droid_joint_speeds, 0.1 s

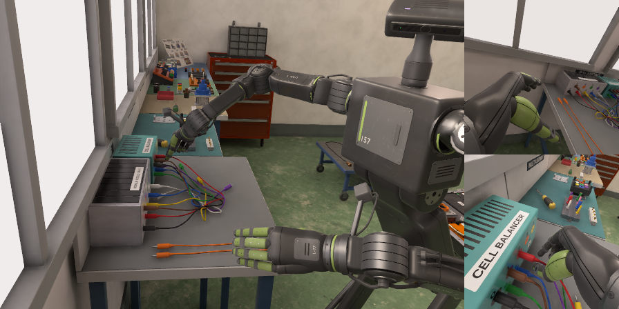R joints 97 67 -122 86 -132 76 -28, 505 -578 80, 43 -15 -89, -32 -95 0, 6, tips 15 32 124, 15 62 125, 7 44 74, -10 40 66, -21 39 59. L joints 32 50 -27 99 102 -42 14, 526 161 191, -2 -85 -53, -96 17 -23, 96, tips 15 12 123, 21 -106 124, 4 -106 125, -13 -107 122, -28 -104 102. Torso joints 455. Base. Camera 872 685 602, -42 -83 -36, -90 42 6

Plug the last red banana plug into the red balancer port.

[0.00, -0.02, 0.01, -0.03, 0.02, 0.00, -0.02, 1.00, 0.000, 0.000, 0.000, 0.000, 0.000, 0.000, 0.000, 0.000, 0.000, 0.000, 0.000, 0.000, 0.000, 0.000, 0.000, 0.00, 0.00, 0.00, 0.00, 0.00, 0.00, 0.00, 0.00, 0.000, 0.000, 0.000, 0.000, 0.000, 0.000, 0.000, 0.000, 0.000, 0.000, 0.000, 0.000, 0.000, 0.000, 0.000, 0.000, 0.000, 0.000, 0.00]
